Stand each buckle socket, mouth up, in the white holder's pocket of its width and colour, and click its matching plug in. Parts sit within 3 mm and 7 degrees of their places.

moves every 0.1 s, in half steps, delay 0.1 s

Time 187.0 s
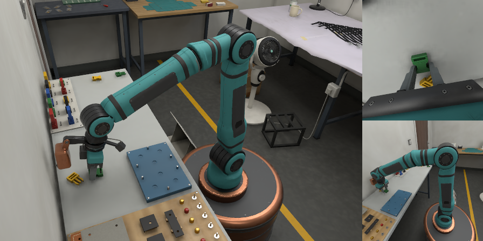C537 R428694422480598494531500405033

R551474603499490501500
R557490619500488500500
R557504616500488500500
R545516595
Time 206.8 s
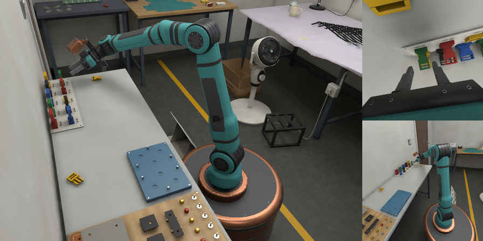C537 R369678581419550468537500407048

R634534555512510469500
R620536549509508472500
R602534541508508476500
R577532532506506480500
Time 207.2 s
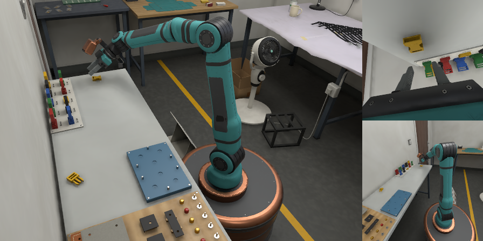C537 R389683589427563475532500405048

R553526521
R532518511503502492500
hold
hold
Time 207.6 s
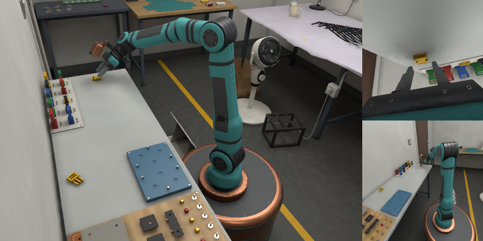C537 R398688592431569478530500405048

hold
hold
R501514501
R503530503
R503534503
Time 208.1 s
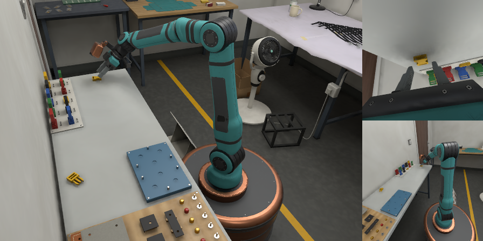C537 R398688593431569478530500405048

R503524503
R503510500
R504502499500500500460
R501500499500500500460
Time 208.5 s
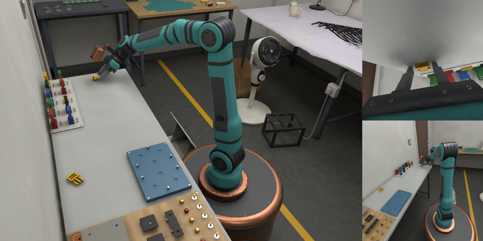C537 R398693593431569478530500405048

R503498500500500500460
R503498500500500500490
R501496499500502500490
R499488493502510496490
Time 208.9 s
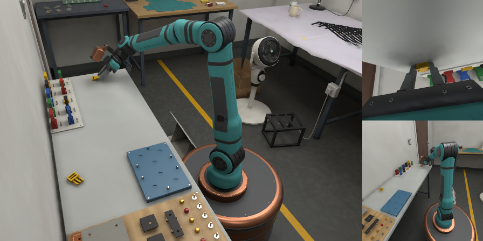C537 R398693593431569478530500405033

R495480486502520490500
R491474476502534482500
R488472467502548476500
R484474460501556472500
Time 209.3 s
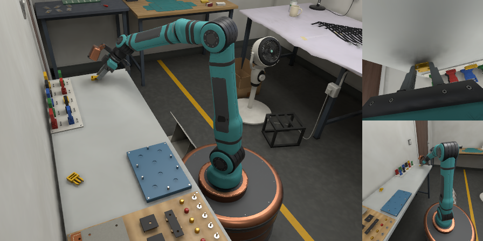C537 R397691590434574486519499402033

R483474458501560472500
R482476457497564470500
R480478456494566470500
R480478453490572469500
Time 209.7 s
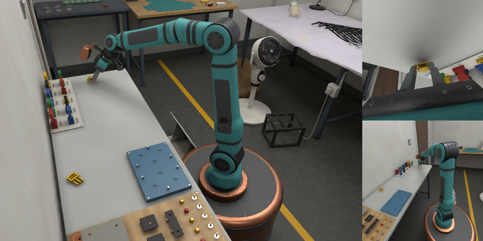C537 R394688585444583503491498400033

R477480450485578467500
R475480444478586465500
R472480438470594465500
R472478433463602466500
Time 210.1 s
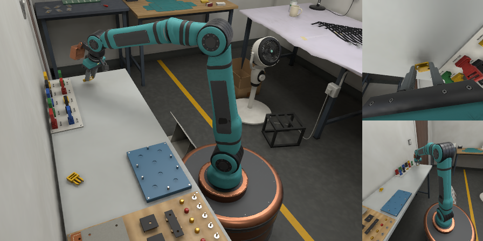C537 R390685575467593516447496415033

R471480428458606470500
R470480427453608476500
R468482425448608483500
R468482425447608490500
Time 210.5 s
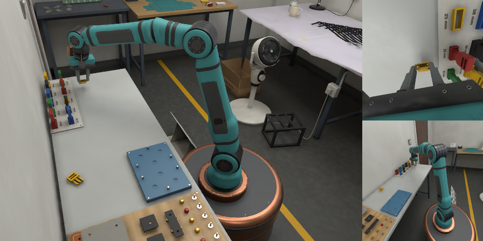C537 R385682564489599507409493459033

R468484425443608498500
R468484425446608507500
R468484425446608515500
R468486428450608523500
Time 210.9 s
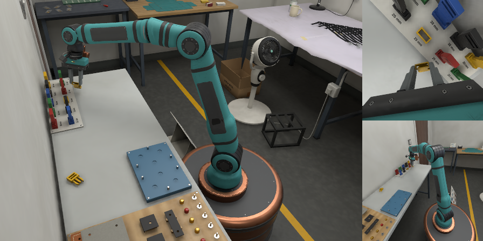C537 R380680553488598484402491519033

R468486428454608530500
R471488434459602533500
R475492441466592534500
R480494453475576532500
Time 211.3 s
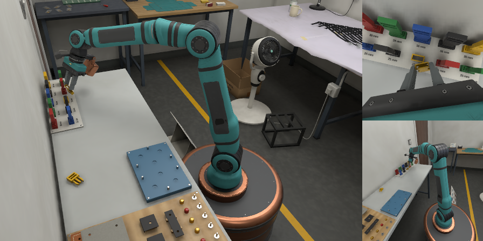C537 R374679541462589475430490571033

R486500464484558526500
R492502477490540518500
hold
R500498494
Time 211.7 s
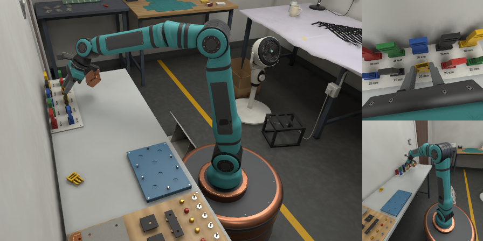C537 R372679536444581482457490590033

hold
hold
hold
R503504500
R504510499501502501500
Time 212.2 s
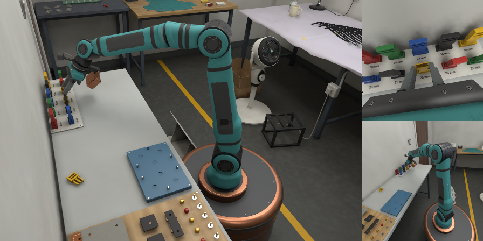C537 R372679535443580483460490591033

R503512494
R500506492
R500504494497500503500
R503508500491500505500
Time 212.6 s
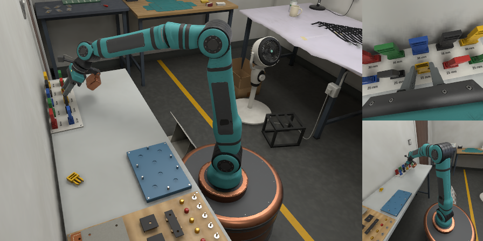C537 R372681534442580484460490591033

R505516506480500511500
R507520510474500516500
R508516509477500513500
R505506506
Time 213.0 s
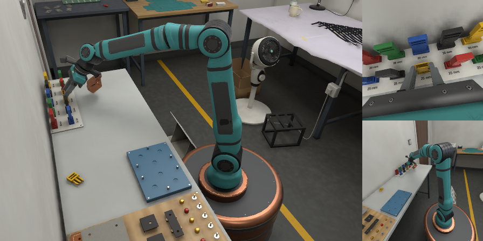C537 R372684535439576478461496592033

hold
hold
hold
hold
R503498500500500500529
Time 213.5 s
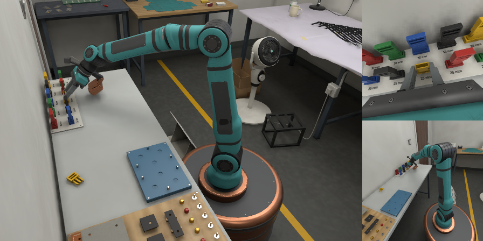C537 R372685535436572473461500592033

hold
hold
hold
R504484502
